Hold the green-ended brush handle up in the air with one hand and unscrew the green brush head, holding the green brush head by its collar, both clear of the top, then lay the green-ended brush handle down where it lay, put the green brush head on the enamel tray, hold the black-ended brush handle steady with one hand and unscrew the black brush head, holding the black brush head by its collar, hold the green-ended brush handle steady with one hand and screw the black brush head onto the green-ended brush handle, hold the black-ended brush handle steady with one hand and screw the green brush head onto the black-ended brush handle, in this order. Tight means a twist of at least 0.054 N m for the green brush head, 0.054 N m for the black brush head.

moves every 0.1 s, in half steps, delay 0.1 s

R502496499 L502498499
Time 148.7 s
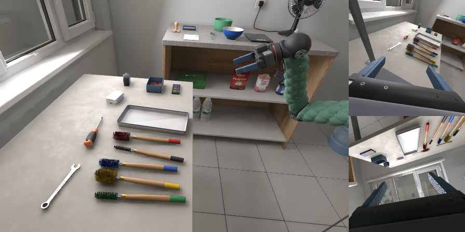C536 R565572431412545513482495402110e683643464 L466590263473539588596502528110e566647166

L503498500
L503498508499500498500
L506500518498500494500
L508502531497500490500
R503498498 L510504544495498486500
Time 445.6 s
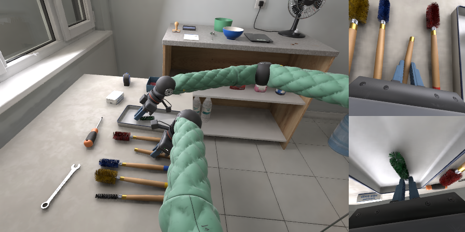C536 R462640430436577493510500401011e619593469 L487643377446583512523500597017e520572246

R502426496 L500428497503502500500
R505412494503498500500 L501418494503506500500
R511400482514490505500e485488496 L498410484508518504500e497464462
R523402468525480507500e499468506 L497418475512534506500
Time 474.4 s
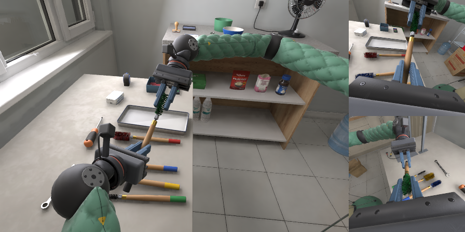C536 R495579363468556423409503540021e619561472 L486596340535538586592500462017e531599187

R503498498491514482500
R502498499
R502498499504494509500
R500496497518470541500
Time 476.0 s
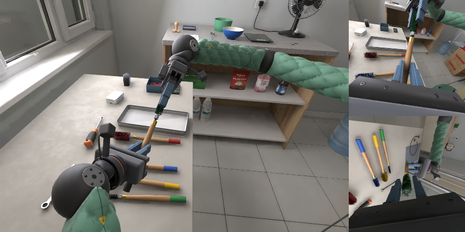C536 R495579363468555423533430436031e617578470 L486596340535538586592500462017e531599187

R502496496537438587500
R502496496538436589500
R500496497538436589500
R502498499538436589500e486532488
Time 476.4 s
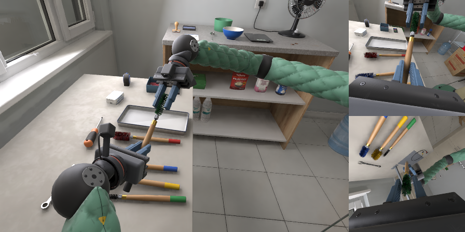C536 R495579363468555423588487454031e615584469 L486596340535538586592500462017e531599187

R503496498537436587500
R502496496537436587500
R500496497538436589500
R500498497538436589500
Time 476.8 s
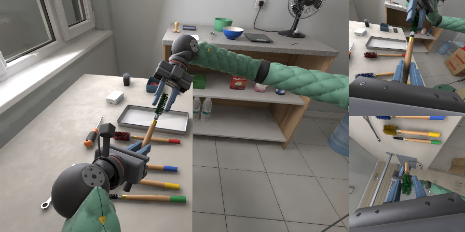C536 R495579363468555423586551501031e614590467 L486596340535538586592500462017e531599187

R503496498539436590500e488528487
R503498498538436589500
R502496496537436587500
R500498497538436589500
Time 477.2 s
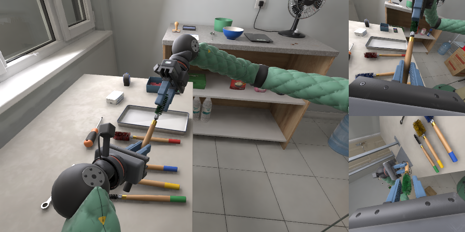C536 R495579363468555423527583548031e613595466 L486596340535538586592500462017e531599187

R500496497539436590500
R502496499535442581485e487522485
R502496496521464549500
R503498498509486518500
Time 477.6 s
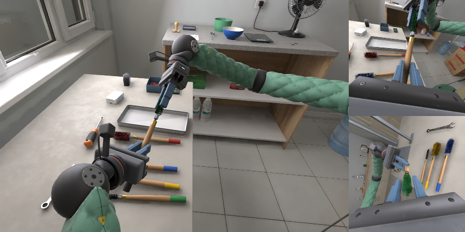C536 R495579363468555423456563564031e612600463 L486596340535538586592500462017e531599187

hold
hold
R500496497
R500496497502500499493
R500496497500500500504
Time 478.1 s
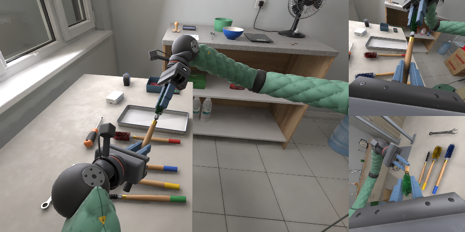C536 R495579363468555423453561564021e611601463 L486596340535538586592500462017e531599187

hold
hold
hold
hold
R503498498487526465500
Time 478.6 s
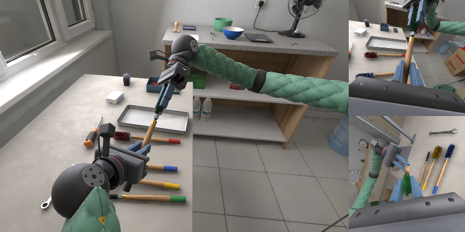C536 R495579363468555423453561563021e611601463 L486596340535538586593500462017e531599187

R503498498471552430500
R503496498463564413500
R502496499462564411500
R500496497463564410500e496474505
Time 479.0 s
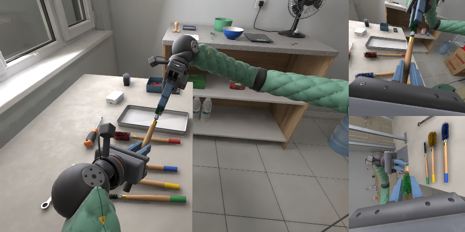C536 R495579363468555423500581558021e612598464 L486596340535538586592500462017e531599187

R500498497463562413500
R503496498463564413500
R503496498463564413500
R503496498462564411500
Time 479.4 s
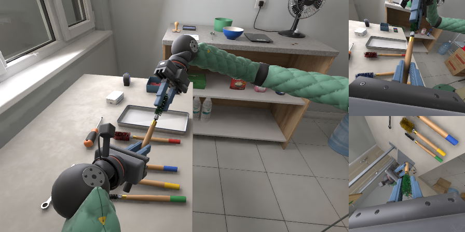C536 R495579363468555423570568520021e614592466 L486596340535538586592500462017e531599187

R500498497462564411500e498476504
R500496497462564411500
R502496496463564413500
R502496496462564411500
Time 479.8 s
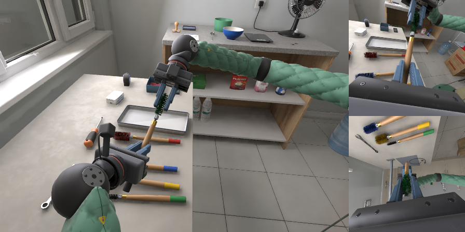C536 R495579363468556423594510468021e615586468 L486596340535538586592500462017e531599187

R503496498463564413500
R502498499462564411500e496474501
R502496499462566411500
R502496496463564413500
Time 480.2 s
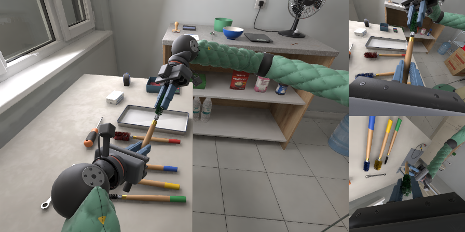C536 R495579363468555423556445438021e616580470 L486596340535538586592500462017e531599187

R502496496462566411500
R500496497463564413500
R502496499462564411500e494468499
R502496499462564411500
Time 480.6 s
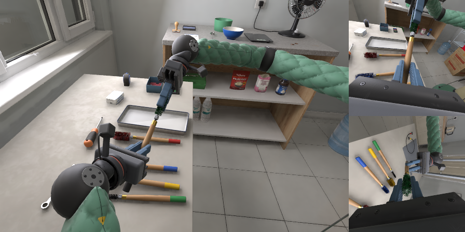C536 R495579363468555423481417448021e617574471 L486596340536538586592500462017e531599187

R503496498462566409500
R502496496461568407500
R502496496461568407500
R500498497461568407500
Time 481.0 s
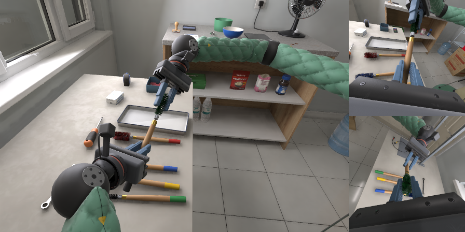C536 R495579363468556423418444494021e618567472 L486596340535537586592500462017e531600187

R500496497461568407500
R503496498463564413510
R503496498477540445500
R502498499492516479500
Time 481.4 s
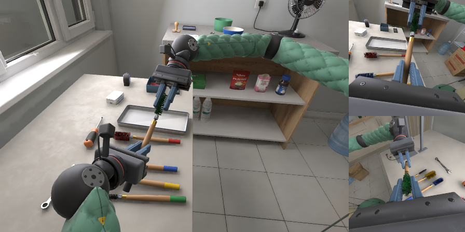C536 R495579363468556423411509544021e619560472 L486596340535537586592500462017e531600187

hold
R500498497502496506500
R502496496516472538500e485514493
R502496496531448572500
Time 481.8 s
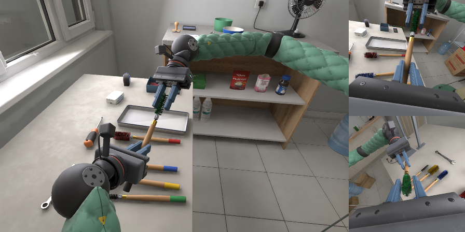C536 R495579363468556423415518549031e619559472 L486596340535538586592500462017e531600187

R503494498539436590500
R503498498541434592500
R502496499539432593500
R500498497540432595500
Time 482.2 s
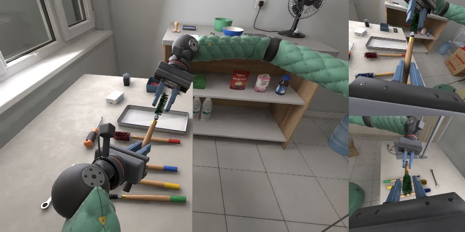C536 R495579363468556424409458508031e619565472 L486596340535538586592500462017e531600187

R500498497539434593500
R502496496538436589500
R502496496538436589500e482532489
R503496498538436589500
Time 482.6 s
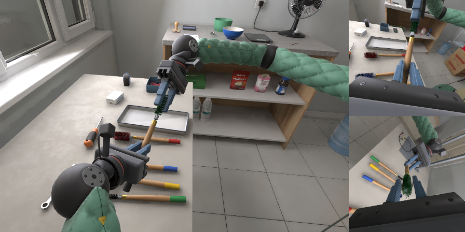C536 R495579363468555423463418456031e617573471 L486596340535538586592500462017e531600187

R503496498538436589500
R502498499537438587500
R500498497538436589500
R500498497537436587500
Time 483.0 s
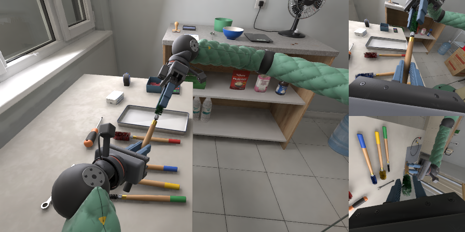C536 R495579363468555423540434436031e616579470 L486596340535538586592500462017e531600187

R502496496538434589500e482532486
R502496496539436590500
R503496498538436589500
R503498498538436589500
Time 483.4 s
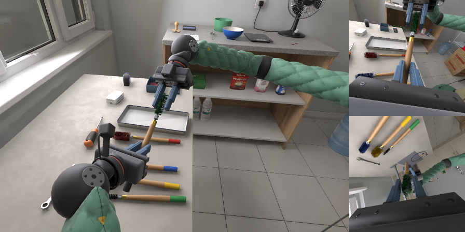C536 R495579363468556423590493457031e615585469 L486596340535538586592500462017e531599187

R500498497538436589500
R500496497539434590500e484530485
R500496497538436589500
R502496499538434589500
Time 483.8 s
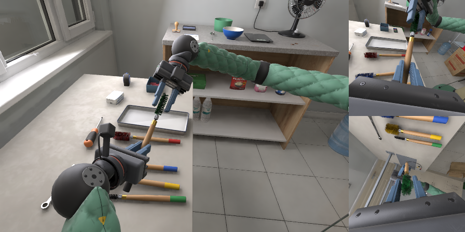C536 R495579363468556423582557507031e614591467 L486596340535538586592500462017e531599187

R503498498538434589500
R502496496539434590500e483528483
R502498496538438589500
R500496497538436589500
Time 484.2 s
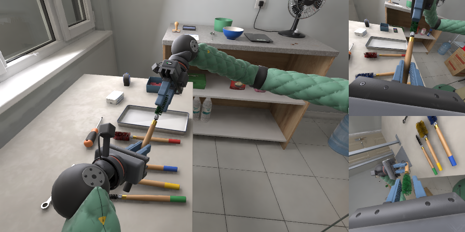C536 R495579363468556423520583552031e612597465 L486596340535538586592500462017e531599187

R502496499535440581485
R500496497524462552500
hold
hold
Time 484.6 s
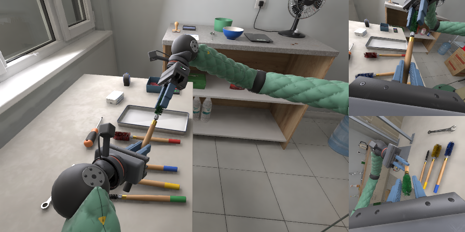C536 R495579363468556423454562564021e611601463 L486596340535538586592500462017e531599187

R503496498500500500500
R503496498500500500493
R502496499500500500504
hold
hold
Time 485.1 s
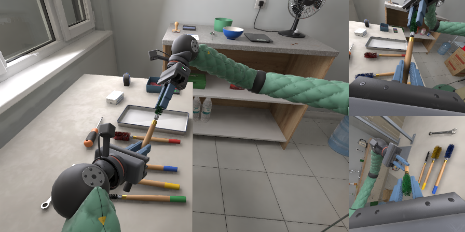C536 R495579363468556424453561564021e611601463 L486596340535537586592500462017e531599187

R502496496
hold
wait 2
R502498499484526465500e494492499
R503498498468552429500
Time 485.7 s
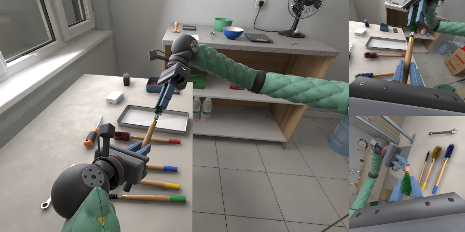C536 R495579363468556424455562564021e611601463 L486596340535537586592500462017e531600187

R503496498463564413500
R502496496463564413500
R500496497463562413500
R500498497462564411500e499476506
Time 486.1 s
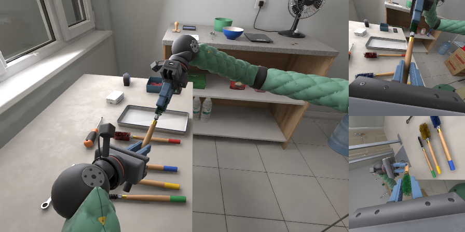C536 R495579363468556423529583548021e612597465 L486596340535538586592500462017e531600187

R502496499462566411500
R503496498463564413500
R503496498463564413500
R500498497462564411500
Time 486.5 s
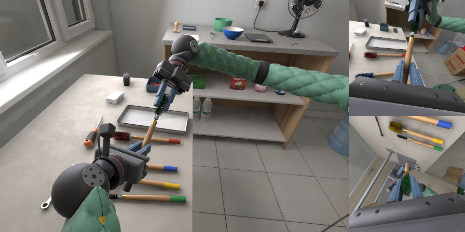C536 R495579363468556423586550501021e614591467 L486596340535538586592500462017e531599187

R500496497462564411500
R502496496463564413500e497476502
R503496498463564413500
R503496498462564411500
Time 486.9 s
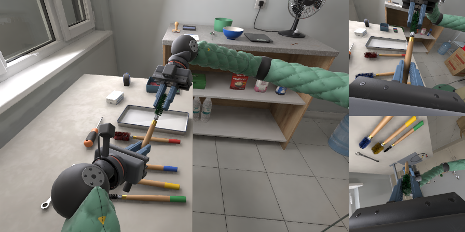C536 R495579363468556423587484453021e615586468 L486596340536538586592500462017e531599187

R502498499462564411500
R500496497463564413500e497468502
R502496496463566410500
R502496496463566410500
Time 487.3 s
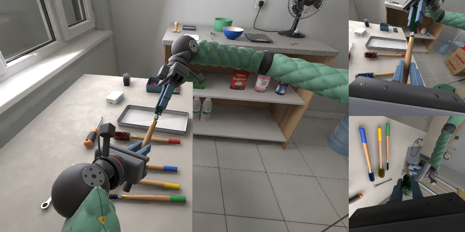C536 R495579363468555423531429436021e616579470 L486596340535538586592500462017e531599187

R502496496462566411500
R502498499462564411500
R502496499461566410500
R502496499461566410500
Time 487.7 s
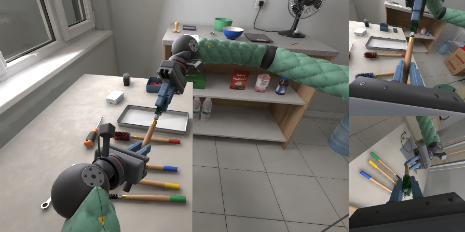C536 R495579363468555423453420462021e617573471 L486596340535538586592500462017e531599187

R502496496462566409500e494466499
R502496496462566409500
R502496496461568407500
R500496497460568405500
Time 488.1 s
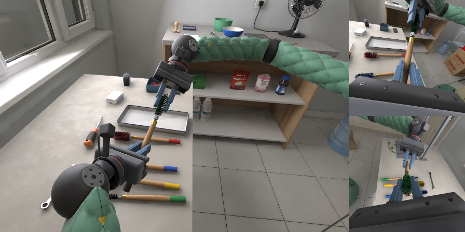C536 R495579362468556423407466514021e618565472 L486596340535537586592500462017e531600187

R502496499463564413510
R503498498477540445500
R503498498492516479500
hold
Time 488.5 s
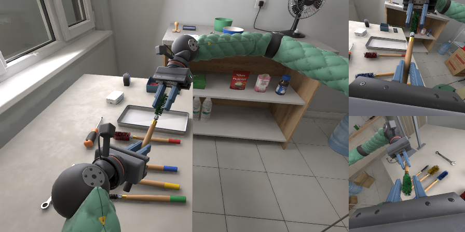C536 R495579363468556423415519549031e619559472 L486596340535538586592500462017e531600187

R500496497503496508500
R500496497516472538500
R502496496531448572500
R503498498538436589500e482540493
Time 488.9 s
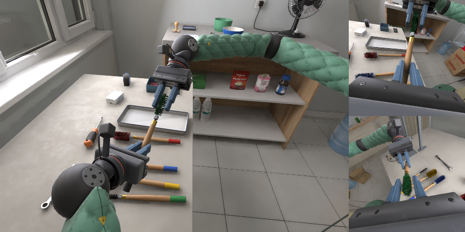C536 R495579363468556423408501539031e619560472 L486596340535538586592500462017e531600187

R503498498539432593500
R502496499540432595500
R500498497541434592500
R500496497541434592500
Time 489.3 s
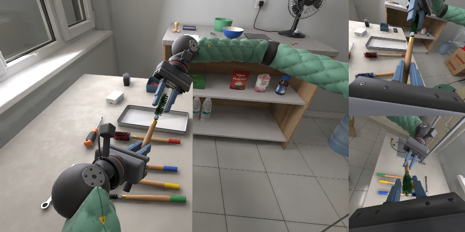C536 R495579363468555423424436486031e618568472 L486596340535538586592500462017e531599187

R502496496538436589500e482538489
R503496498537436587500
R503496498538436589500
R500498497537436587500e484536489
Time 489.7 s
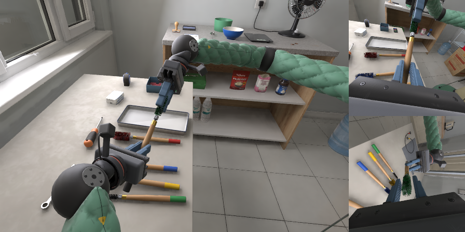C536 R495579363468556423491418444031e617575471 L486596340535538586592500462017e531599187

R500498497539434590500
R500496497538436589500
R502496496537436587500
R503496498537436587500e487530490
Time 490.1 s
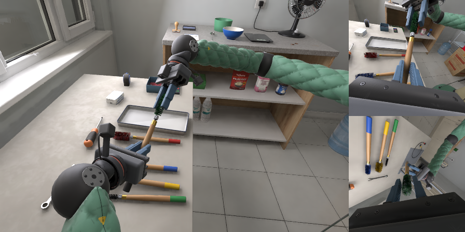C536 R495579363468556424565454439031e616581469 L486596340535538586592500462017e531599187

R502496499537436587500
R502498499538434591500
R502498496538436589500
R502498496537436587500
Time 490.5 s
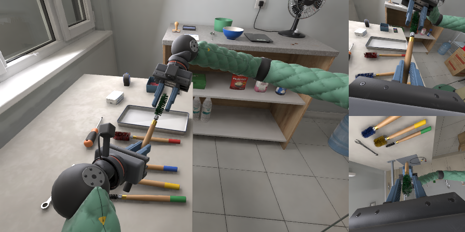C536 R495579363468556423595519475031e614587468 L486596340535538586592500462017e531599187

R502496496538436589500
R500498497538436589500e488530487
R502496499539436590500
R503496498538436589500
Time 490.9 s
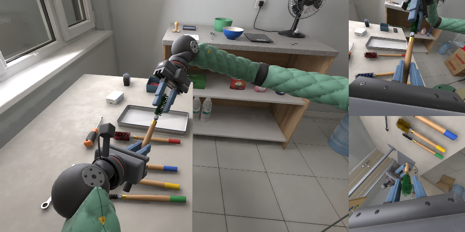C536 R495579363468556423563573526031e613593466 L486596340535538586592500462017e531599187

R502496496538434589500
R500498497538434589500
R500496497537436587500e487526485
R503498498537440584485
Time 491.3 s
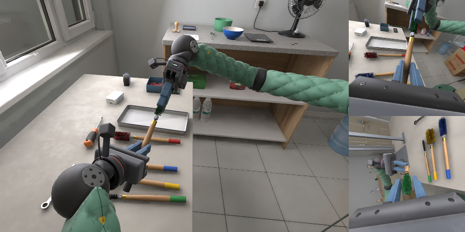C536 R495579363468556423490579561031e612599464 L486596340535538586592500462017e531599187

R503494498525462554500
R502496496510486520500
hold
R500498497500500500500
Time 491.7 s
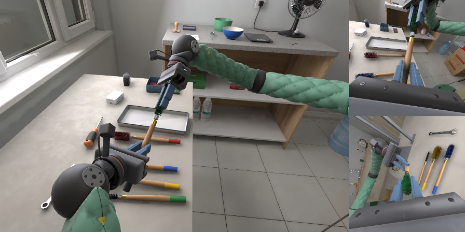C536 R495579363468556424453560564020e611601463 L486596340535537586592500462017e531600187

R500498497500500500494
hold
hold
R502496496484526465500
R502496496469552428500
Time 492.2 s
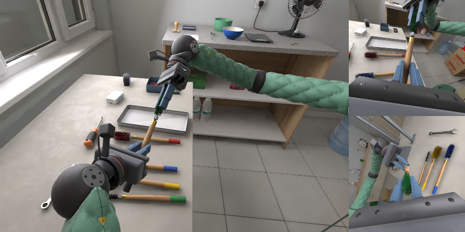C536 R495579363468556423453561564020e611601463 L486596340535538586593500462017e531599187

R502496499464562415500
R502498499463564413500
R500498497462564411500e499478506
R502496496462564411500
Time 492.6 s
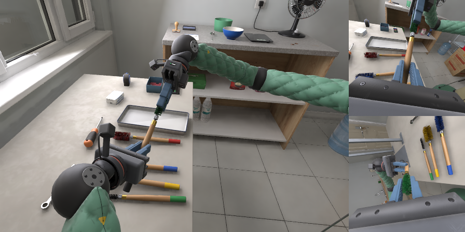C536 R495579363468556423520583552020e612597464 L486596340535538586593500462017e531599187

R502496496463564413500
R502498496463564413500
R502498499462564411500
R502498499462564411500
